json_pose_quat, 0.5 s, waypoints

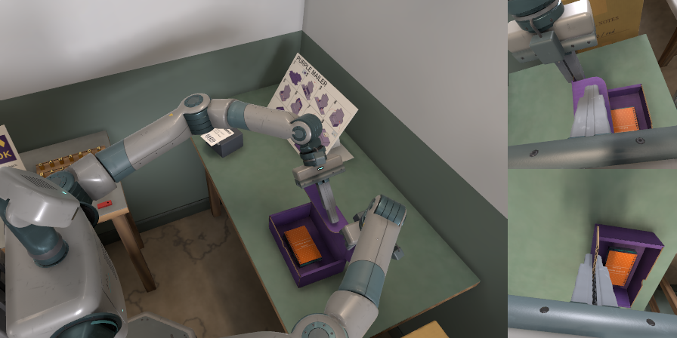R 761 -128 162, 3 29 -96, -100 6 -1, 2. L 722 -75 248, 8 -61 -79, -99 6 -14, 0. Base. Camera 275 -547 1118, 27 62 -74, 91 -41 -1
{"right": {"position": [0.761, -0.128, 0.162], "rotation": [0.111, -0.678, 0.721, 0.095], "gripper": 0.002}, "left": {"position": [0.722, -0.075, 0.248], "rotation": [0.187, 0.631, -0.704, 0.268], "gripper": 0.000}, "base": [0.000, 0.000, 0.000]}

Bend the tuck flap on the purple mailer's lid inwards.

{"right": {"position": [0.763, -0.129, 0.162], "rotation": [0.107, -0.675, 0.723, 0.100], "gripper": 0.000}, "left": {"position": [0.690, -0.066, 0.215], "rotation": [0.230, 0.650, -0.693, 0.212]}}
